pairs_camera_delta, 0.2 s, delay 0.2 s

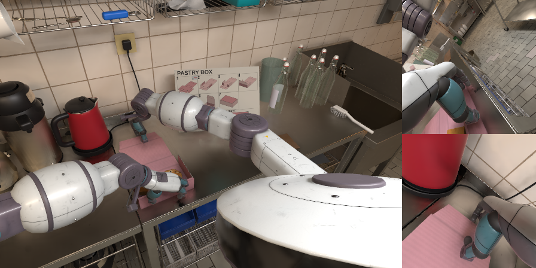R -284 23 1190, 10 85 51, -54 -39 75, 28, tips 24 25 133, 24 93 136, 9 54 93. L -123 225 901, -11 58 81, -95 19 -27, 74, tips 23 -10 153, 30 -105 155, 6 -106 154. Base. Camera 1700, 3 -76 -64

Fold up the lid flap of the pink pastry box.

R: position x=+4 y=+0 z=-9 rotation rx=-0.5 ry=+0.1 rz=+0.0 grip=-1 thumb thumb_x=+0 thumb_y=+0 thumb_z=+0 index index_x=+1 index_y=-4 index_z=-1 middle middle_x=+0 middle_y=+0 middle_z=+0 | L: position x=-1 y=-1 z=+1 rotation rx=+0.1 ry=+0.1 rz=+0.2 grip=+1 thumb thumb_x=-5 thumb_y=+0 thumb_z=+0 index index_x=+0 index_y=+0 index_z=+0 middle middle_x=+0 middle_y=+1 middle_z=+0 | base forward=+0 left=+0 turn_left=+0.0
